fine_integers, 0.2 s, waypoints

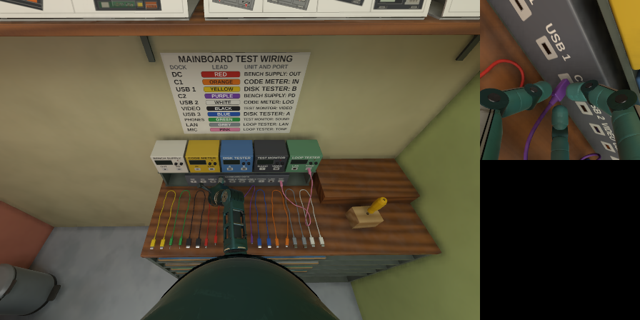R 597 86 59, 79 0 -61, 31 -86 40, 20, tips 0 -19 152, 14 8 151, -17 10 152. Base. Head 0 50. Camera 107 0 837, 64 0 -77, 0 -100 0
59662,8601,5920,25406,6851,12429,1991,0,-1903,15223,1427,824,15126,-1668,963,15242,0,0,0,6,8734

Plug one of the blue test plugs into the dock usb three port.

59575,8601,6031,25402,6850,12437,2297,0,-2066,15262,1816,1068,15267,-1820,1085,15241,5,0,-1,0,8708
